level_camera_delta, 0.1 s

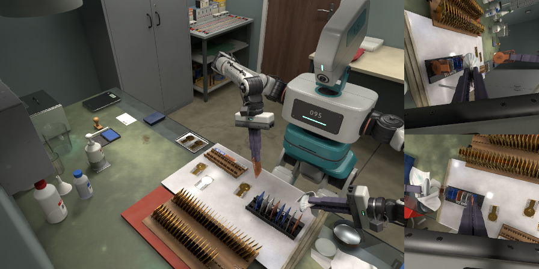R 176 673 745, 8 94 -32, -79 26 56, 1. L 351 749 598, -74 45 50, -35 -89 28, 10. Base. Camera 942, -2 60 80, 100 3 0

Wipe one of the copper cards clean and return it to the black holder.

R500501500500500500499 L467495496508505518491 B500500500
